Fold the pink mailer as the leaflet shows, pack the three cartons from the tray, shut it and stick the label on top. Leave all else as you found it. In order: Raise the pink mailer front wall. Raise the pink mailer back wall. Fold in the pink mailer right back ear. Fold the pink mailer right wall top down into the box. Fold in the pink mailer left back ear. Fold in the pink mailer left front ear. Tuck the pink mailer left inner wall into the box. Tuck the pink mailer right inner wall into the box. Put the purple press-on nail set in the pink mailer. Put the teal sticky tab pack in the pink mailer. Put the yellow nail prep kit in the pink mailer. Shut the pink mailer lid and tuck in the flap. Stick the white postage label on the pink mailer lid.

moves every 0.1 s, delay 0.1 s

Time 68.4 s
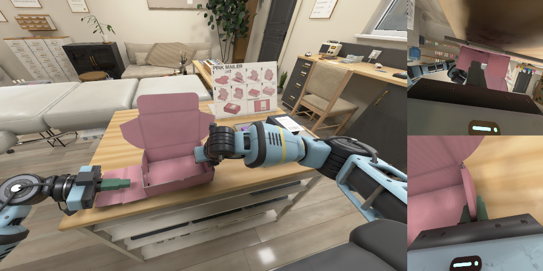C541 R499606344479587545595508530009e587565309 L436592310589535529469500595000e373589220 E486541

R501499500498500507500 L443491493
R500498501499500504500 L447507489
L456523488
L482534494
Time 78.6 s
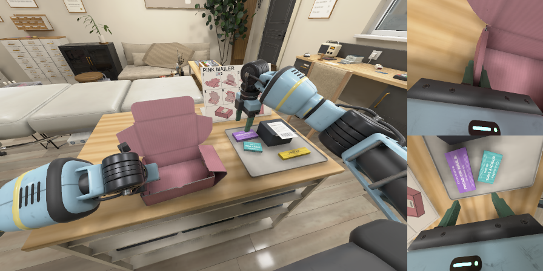C541 R541583373500600500528500404072e584549313 L446605320484587548595500531009e385563262 E486541

B513473500
B510478500
B508484500
B504491501
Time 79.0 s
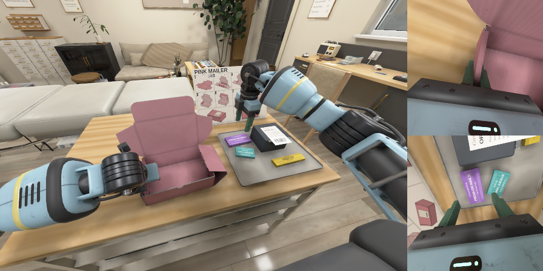C541 R540584373500600500528500404072e584549312 L446605320484587548595500531009e385563262 E486541

hold
hold
hold
hold
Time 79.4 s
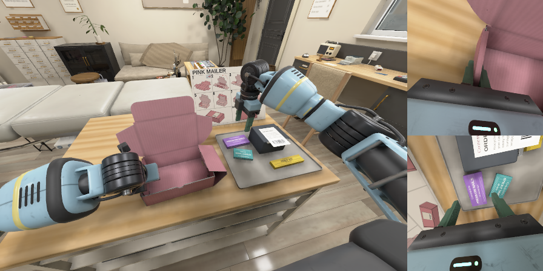C541 R541583373500600500528500404072e584549313 L446605320484587548595500531009e385563262 E486541

hold
R497500494503491503500 L499501502505500501507
R493499487507481507500 L498501503509500503500
R490498480510471512500 L500503502508499503500
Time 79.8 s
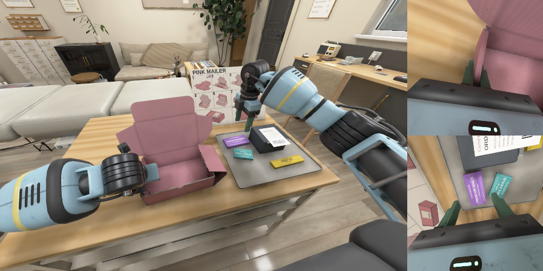C541 R540583372499600501533502406072e586549312 L446605320484585550595500531009e385563262 E486541

R487498475512462515497 L500506501505498504500
R486499471514458516500 L499510500502498505500
R485501470514457517497 L499512500501497506510
R485503469513458517500 L499513499500497506505
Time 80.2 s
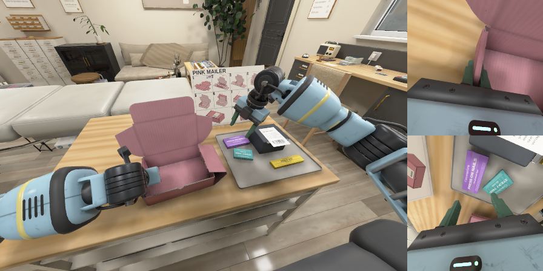C541 R534583362475596512573527437069e601555305 L446606321481581556595500532010e385564262 E486541

R485505468513458517497 L500515499500497505500
R485507468514457517500 L499516499
R486510469514459516497 L498517499501497504500
R489509474511466513500 L498517499501497505500
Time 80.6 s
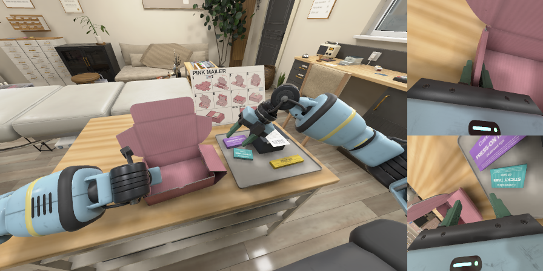C541 R529585350450586507585551489064e612562296 L445606322478581554594503534016e386565263 E486541

R492507482507476510497
R496503491504487505500
R499502498 L499517499501498505503
hold
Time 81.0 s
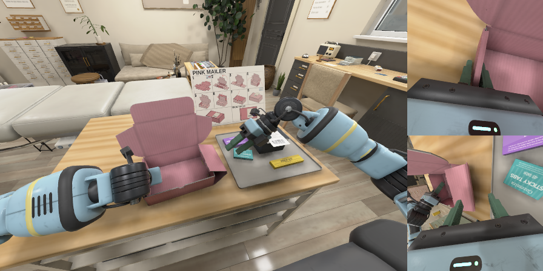C541 R524588339435576493569563535058e615567293 L445606322477581554594504534016e387565263 E486541

hold
L499516500
hold
L499515500503498504500
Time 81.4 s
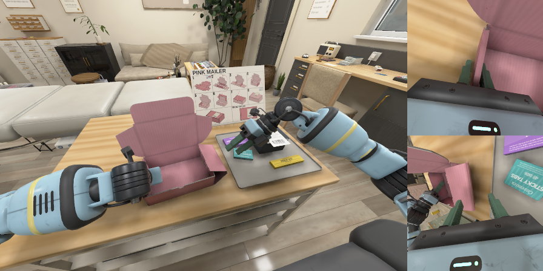C541 R524588339435576492569563535058e615567293 L445607321477582553594505534019e387565264 E486541

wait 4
R499501502
hold
hold
hold
L500510500502500501503
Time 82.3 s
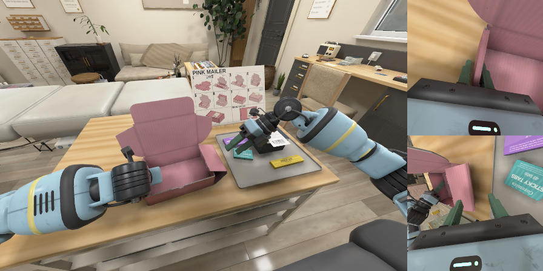C541 R524588339435576492569563535058e614567293 L445607321476582552594505534019e387565264 E486541

L501504500500501498507
L500498500499502497500
L500493500500502497500
L499493500500501498500
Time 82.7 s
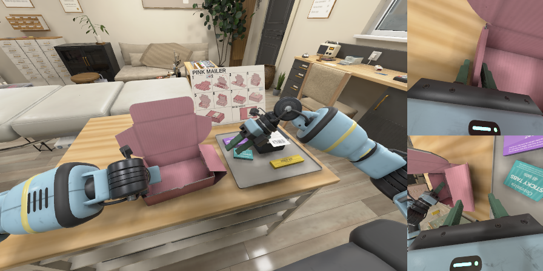C541 R524588339435576492569563535058e614567292 L446606320481585550595502532026e386564262 E486541

L500497500500501500497
L500500500501500500496
L501500500501500500510
L500500500500500500503
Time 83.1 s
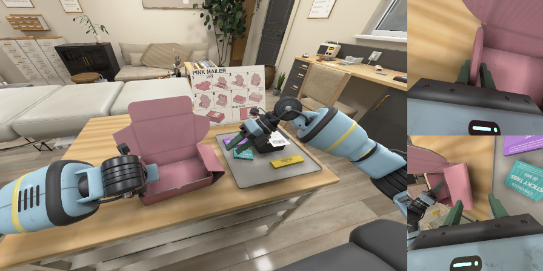C541 R524588339435576492569563535058e614567292 L446604320483585550595500531023e385563262 E486541

hold
hold
L500501500500500500497
hold
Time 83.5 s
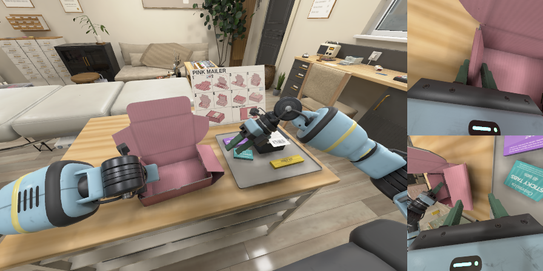C541 R524588339435576492569563535058e614567292 L446604320484585551595500531027e385563262 E486541

L500500500500500500495
L500500500
L500500500499500501495
hold
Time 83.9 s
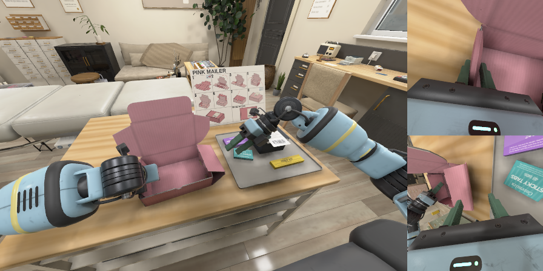C541 R524588339435576492569563535058e614567292 L446604320484585551595499531023e384563262 E486541

L500501500500501500495
hold
L500501500500500501495
L500503501502500502500
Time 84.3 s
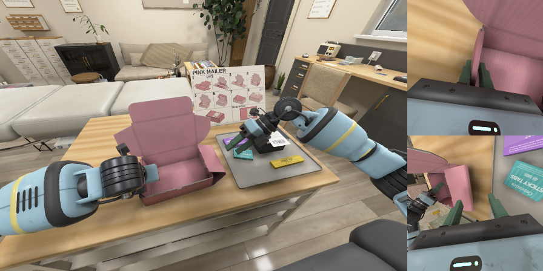C541 R524588339435576492569563535058e614567292 L446604320484585551595499531018e384563261 E486541

L499505502505500502495
L499508502506500502500
L499511501504500502495
L499513500502500502500
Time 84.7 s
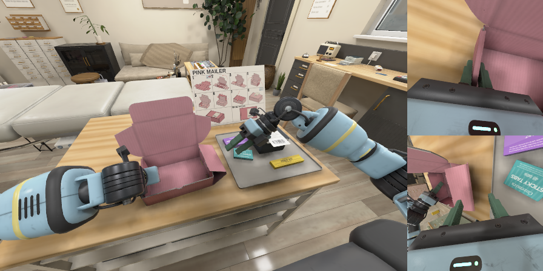C541 R524588339435576492569563535058e614567292 L446605321483582555595499531014e384564261 E486541

L500516500
L500518500
L500519500500500501496
hold
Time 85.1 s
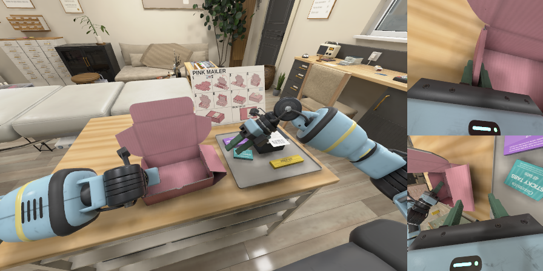C541 R524588339435576492569563535058e614567293 L445606322482580557595499531012e384565262 E486541

hold
hold
L500517501502501502497
hold
